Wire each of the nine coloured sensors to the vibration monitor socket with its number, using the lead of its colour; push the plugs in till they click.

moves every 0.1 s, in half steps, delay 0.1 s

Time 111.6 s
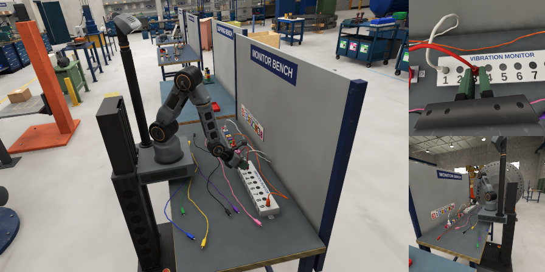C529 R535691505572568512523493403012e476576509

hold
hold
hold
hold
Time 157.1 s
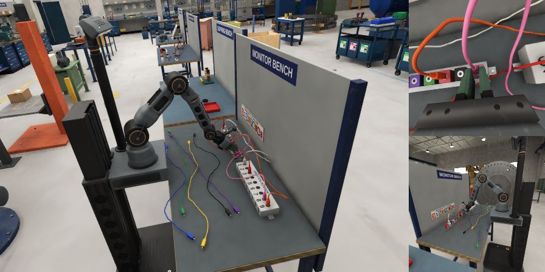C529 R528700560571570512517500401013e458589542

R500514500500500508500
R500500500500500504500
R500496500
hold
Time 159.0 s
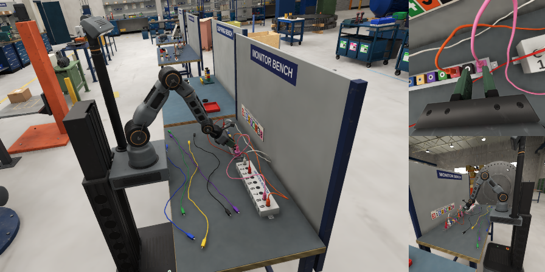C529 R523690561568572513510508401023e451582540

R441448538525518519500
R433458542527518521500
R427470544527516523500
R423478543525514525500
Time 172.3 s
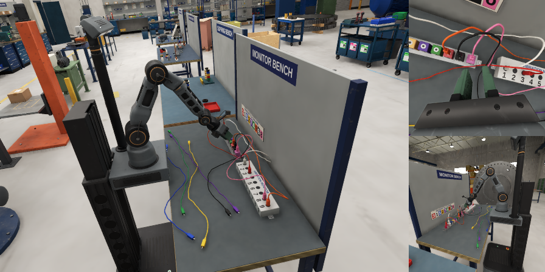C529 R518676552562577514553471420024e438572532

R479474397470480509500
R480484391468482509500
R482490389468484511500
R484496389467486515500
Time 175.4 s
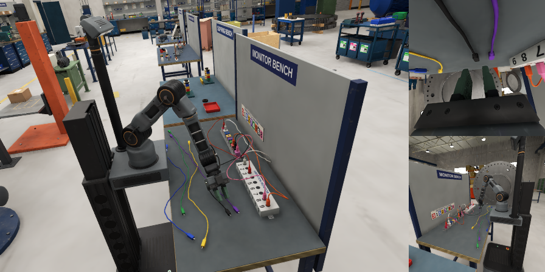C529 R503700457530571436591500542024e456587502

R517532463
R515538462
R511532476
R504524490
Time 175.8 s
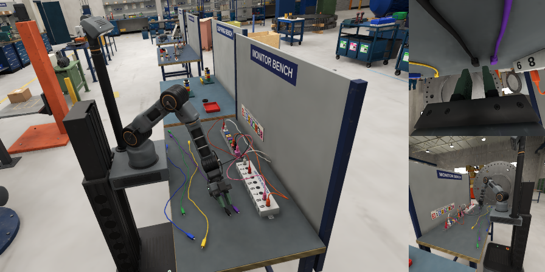C529 R506706452529571436591500542024e460592498

R502516498
hold
hold
R500500500
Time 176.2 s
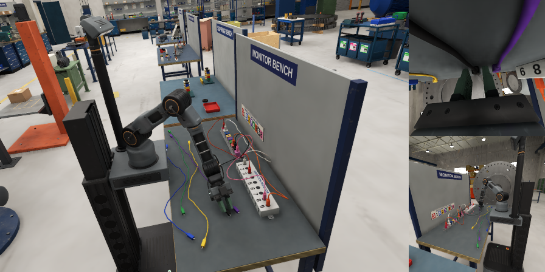C529 R506709450530571436591500542024e462596496

R500500500500500500476
hold
hold
hold
hold
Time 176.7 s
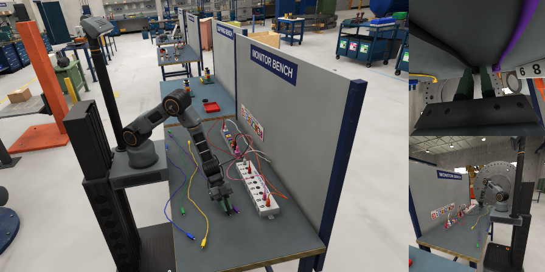C529 R506709450530571436591500542017e462596496

hold
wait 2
R494474498502508492500
R488446494506516486500
R486428494509520480500
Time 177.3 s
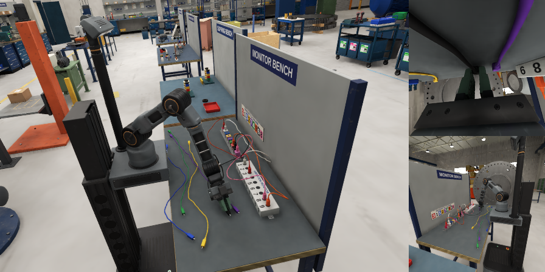C529 R506709450530571436591499541012e460594496

R488426496511522476500
R492428498511524476500
R498432500513524474500
R502440502513522474500
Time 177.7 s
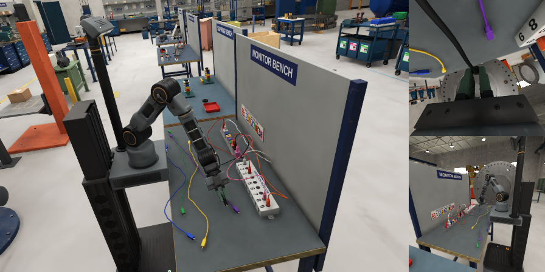C529 R503693449531570436595482526012e450582499

R506446504515522474500
R512454508517520473500
R516462511517518475500
R520466515519518475500
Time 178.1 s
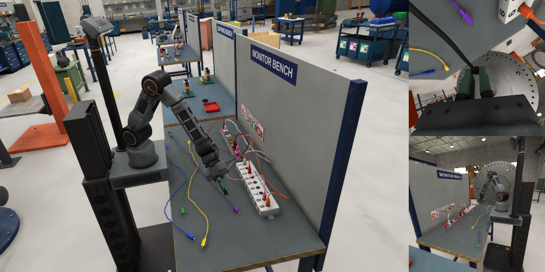C529 R504679450535571439591459504012e442576503

R523474517521518475500
R527480519523516477500
R529486519525514477500
R533492521525514477500
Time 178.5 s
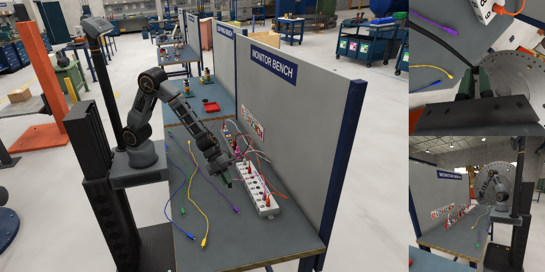C529 R509673454541573445581443485012e439573505

R535500525527514479500
R537506525529514481500
R539510525529514481500
R539514527529512483500
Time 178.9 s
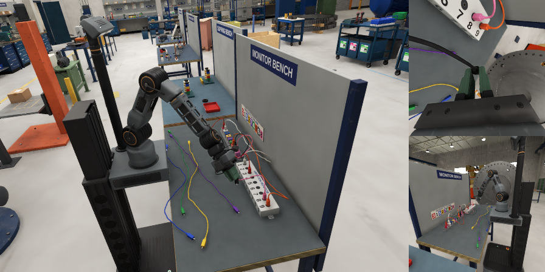C529 R517673459547576455568436464012e440574505

R539518529531512485500
R539520527533512485500
R539522525533512485500
R537524525533512485500
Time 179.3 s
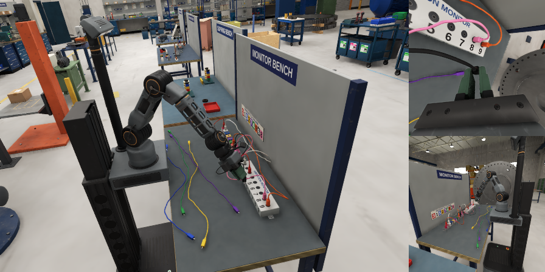C529 R526677465553578468555439443012e445577504

R537524527532512487500
R535524525532512489500
R533526523532512489500
R529526521532512489500
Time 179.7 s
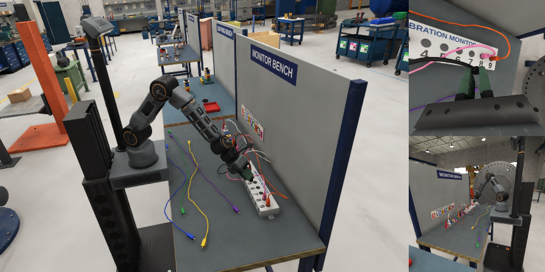C529 R533682470558579480544449426012e451582502

R525522519534512491500
R521522517534512491500
R520520515534514491500
R516516513532514491500
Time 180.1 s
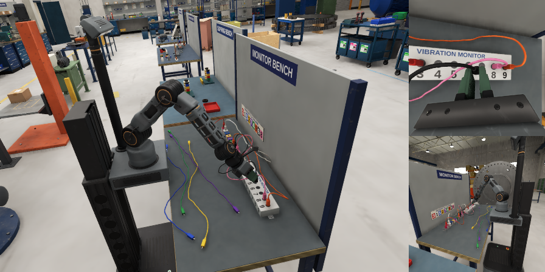C529 R539687475563578495533467412012e455587500

R512516510532514493500
R508512506534514493500
R504508506532512493500
R500504504520506497500
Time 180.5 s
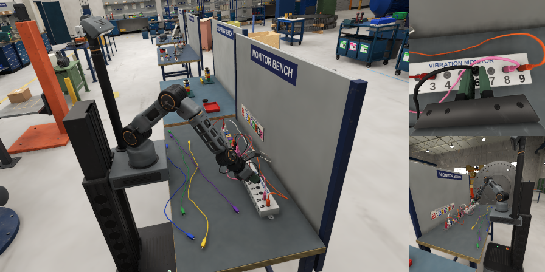C529 R543692477568573508520492402012e458591497

R498502500506502498500
hold
hold
hold
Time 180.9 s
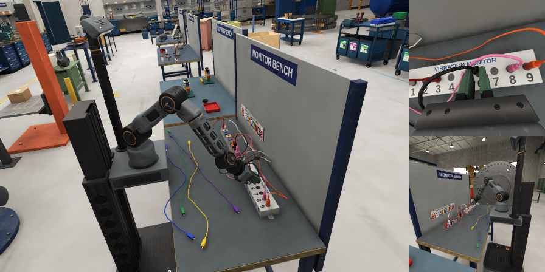C529 R543692478570570512517500401012e458592495

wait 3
R498514500500500498500
R496526498
R496526498500500498500
R498520500
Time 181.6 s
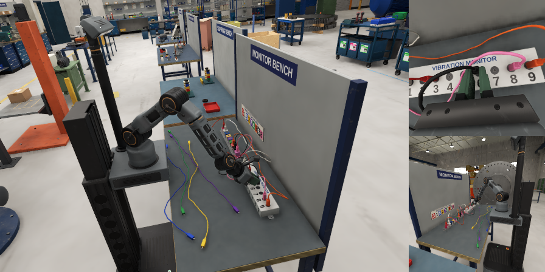C529 R542694478571570512517500401012e459594495

R500518502
R500518500500500502500
R500524500500500504500
R498532500500500506500
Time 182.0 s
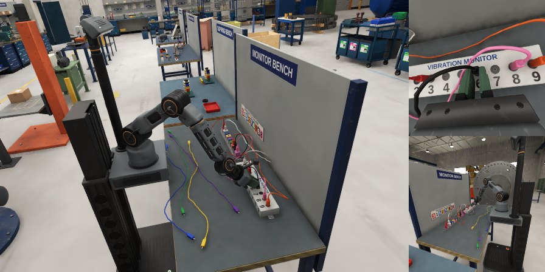C529 R542698478572569513517500402012e461596494

R498538500500502508500
R500546500498502510500
R500542500
hold
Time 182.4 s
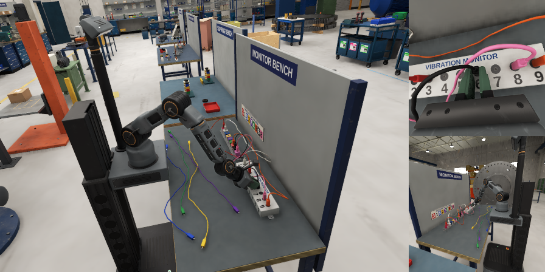C529 R542700478572568513517500402013e462598493

hold
R500518502500500506500
R502500502500500504500
R502496502
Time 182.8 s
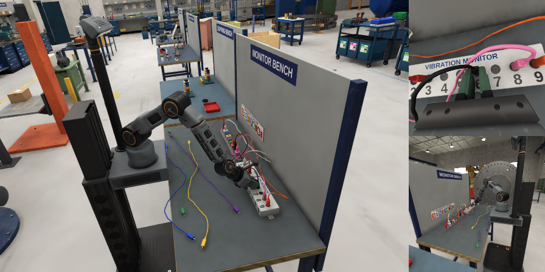C529 R542700478572568512518499402012e462597493

hold
R500496500
R500496500502500498500
hold
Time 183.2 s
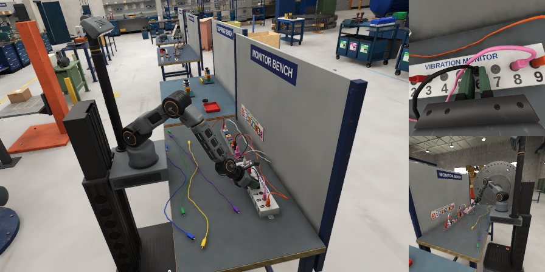C529 R542700478571570512517500402012e461597494

hold
R500498502500500498511
R500502500
R500502500500500500500
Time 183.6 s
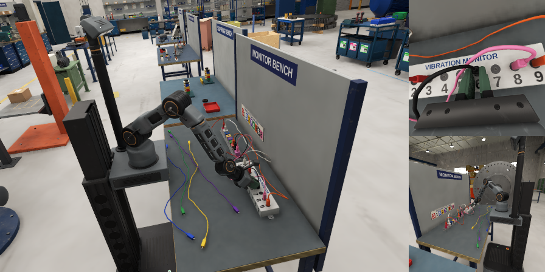C529 R542700478571569512517500401012e461597494

hold
hold
hold
hold
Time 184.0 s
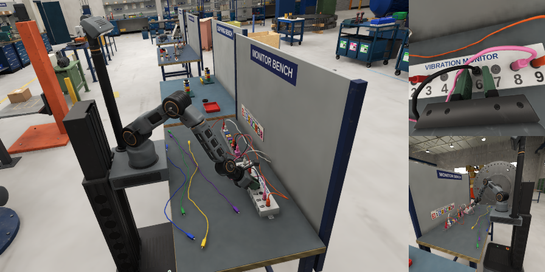C529 R542700478571569512517500401023e462597494

hold
R492492498
R484482495498500500500
R484466491484496499500
R486456486470492501500
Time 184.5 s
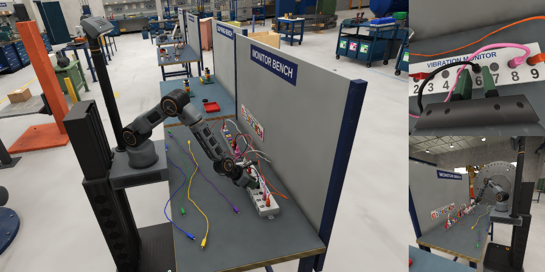C529 R540697477571569511517498402023e460595494

R483452479466490503500
R475456473464490505500
R465462467464492509500
R457466465466492513500
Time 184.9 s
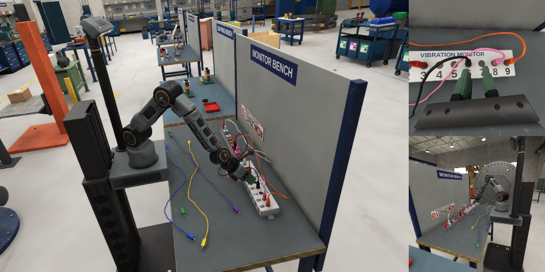C529 R536687472569573497525473407023e454587497

R451470462465492515500
R447476458465494517500
R443482456467496519500
R440488454469496521500
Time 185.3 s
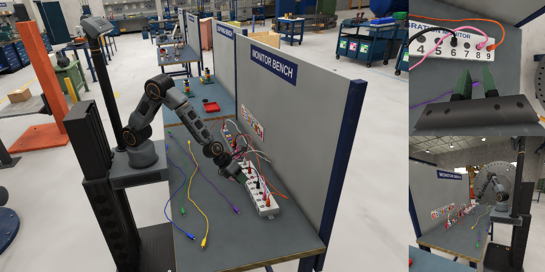C529 R524681463560577481534453419023e446579499

R436492452473496525500
R436496452473496527500
R434502452475496529500
R436506452477496529500
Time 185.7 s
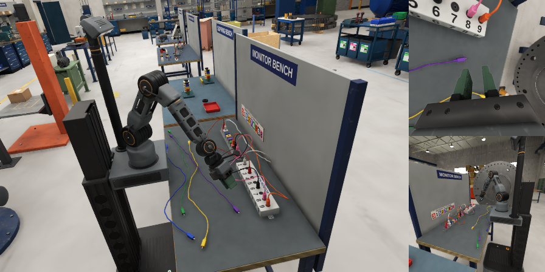C529 R510679453546582466547445431023e440575500

R438508452479496531500
R442512454481496531500
R443516454481494533500
R447518454483494533500
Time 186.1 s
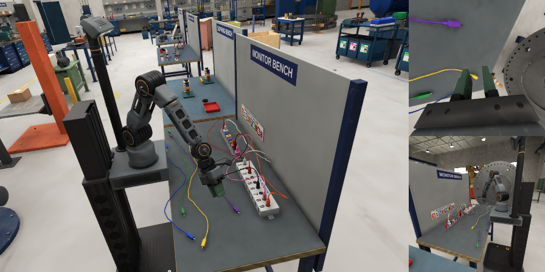C529 R496681442528585455562448441023e437575498

R451522456485494536500
R457524459487492536500
R463526461489492534500
R467526463489492534500
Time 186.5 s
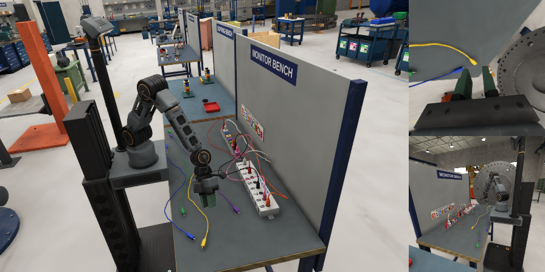C529 R486686433508584447578461451023e440578493

R475528465489490536500
R481532467489488536500
R489534470489486534500
R495534472489486534500
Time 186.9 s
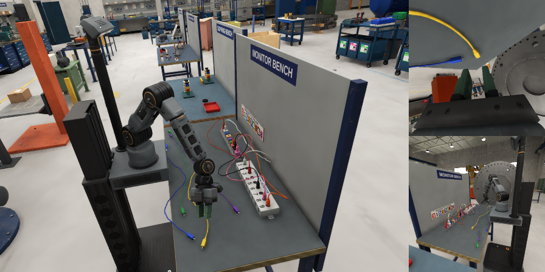C529 R481693425491579440589480460023e445584488

R503534474489486534500
R507532478491486530500
R506520488493492518500
R502506496
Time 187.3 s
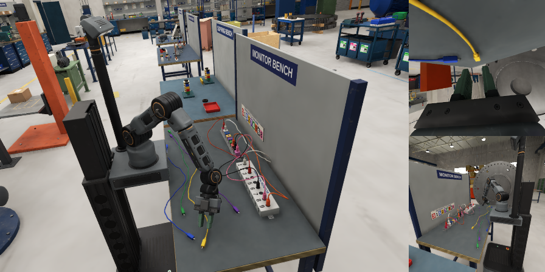C529 R481699420480572434595498469023e453594484

hold
hold
hold
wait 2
R495516480500498500500
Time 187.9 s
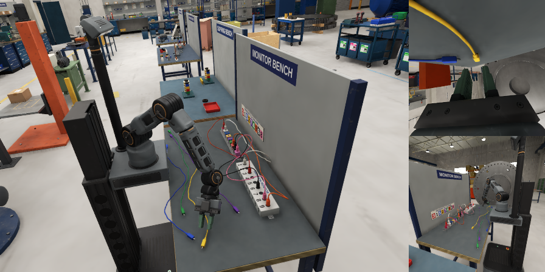C529 R481700420479571432595500470023e454595483

R489534462
R489538464
R493530476
R496522490
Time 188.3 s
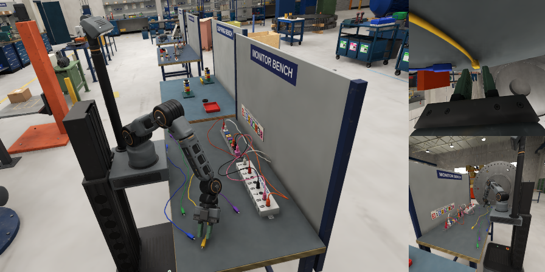C529 R479707413479571432596500471023e454600479

R498516496
hold
R500502500
hold
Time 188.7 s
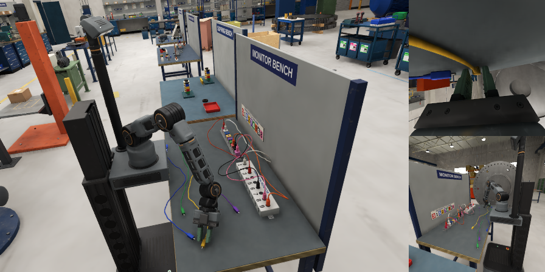C529 R479710412480571432596500471023e455603477

R500500500500500500476
hold
hold
hold
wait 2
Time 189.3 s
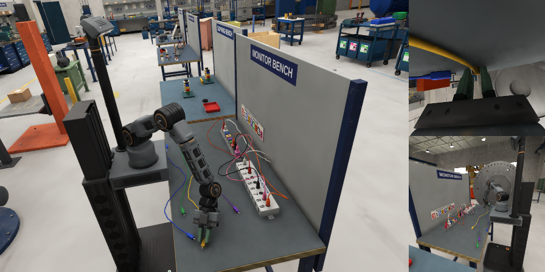C529 R479710412480571432596500471017e455603477

hold
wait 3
R497478516504508488500
R495456532509514474500
R497446542509518468500
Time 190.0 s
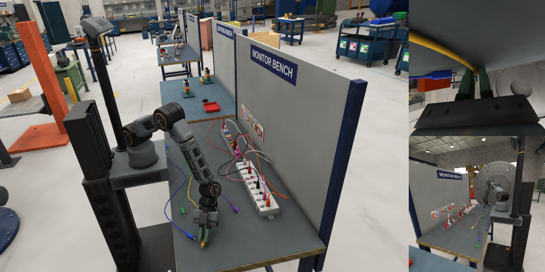C529 R479708413481572434595497469012e454601478

R500448548511518466500
R508452556511514466500
R514452566511514466500
R522452573513512466500
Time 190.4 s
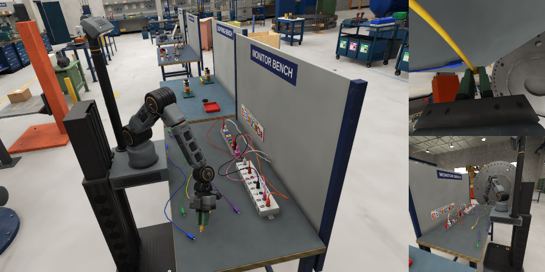C529 R479696424493580441587476457012e446587485

R527454577515510466500
R531458585515508466500
R535460589517506467500
R543462593519504467500
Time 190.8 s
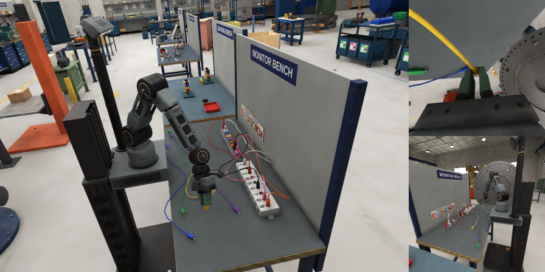C529 R485686441510586449575460447012e439576497

R547466596519502467500
R549472598521502469500
R551476600523500469500
R553480600525498471500
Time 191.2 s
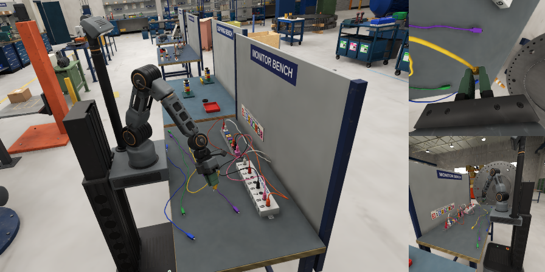C529 R493679459528587459563451440012e432570507

R555484600525498473500
R559488600527500475500
R559494600531500475500
R561500598533502477500
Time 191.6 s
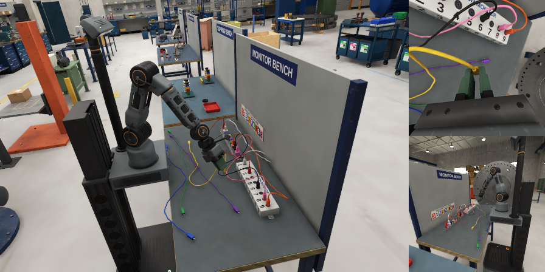C529 R506674484548585477551451429012e430568513

R561506592533504481500
R561516586535506483500
R557522576535508485500
R552528564534510487500
